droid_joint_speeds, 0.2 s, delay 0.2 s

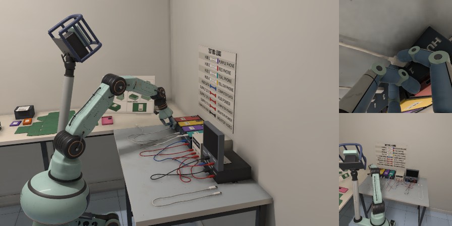R joints -34 29 75 -23 50 41, 570 311 22, 33 0 -94, 94 6 33, 22, tips 0 28 100, 14 4 136, -14 3 136. Torso joints 74. Base. Camera 132 -1500 710, 22 93 -30, 97 -24 -2

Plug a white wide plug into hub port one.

[-0.01, -0.02, 0.04, -0.05, -0.05, 0.06, 0.95, 0.000, 0.000, 0.000, 0.000, 0.000, 0.000, 0.000, 0.000, 0.000, 0.000, 0.000, 0.000, 0.00]
